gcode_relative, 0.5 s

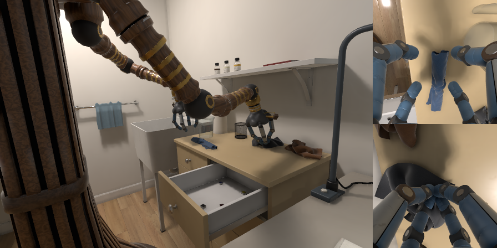R 848 -127 190, 29 -9 -95, -66 71 -27, 7, tips 0 -12 180, 10 -2 180, 0 15 182, -12 0 184. L 602 279 254, 24 0 -97, 69 70 17, 80, tips 0 50 179, 50 0 179, 0 -50 179, -50 0 179. Base. Camera 0 -781 494, 48 86 -18, 86 -50 -7

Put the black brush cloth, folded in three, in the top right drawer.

T1 G91 G1 X-14.4 Y-11.1 Z9.6 A1.8 B-2.8 C0.4 S0.0
T2 G91 G1 X0.0 Y0.0 Z0.0 A0.0 B0.0 C0.0 S79.4
